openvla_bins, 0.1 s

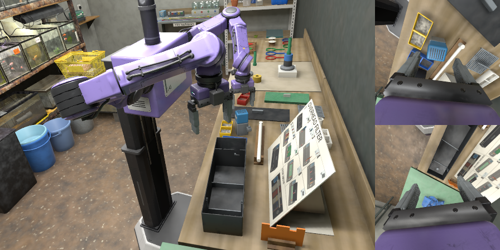R 69 -6 775, 10 84 53, 89 -31 33, 94. L 259 -97 1286, 10 84 53, 99 -14 4, 82. Base. Camera 791, -10 -84 -53

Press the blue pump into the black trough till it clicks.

128 128 128 128 128 128 255 128 137 134 128 128 128 222 128 128 128
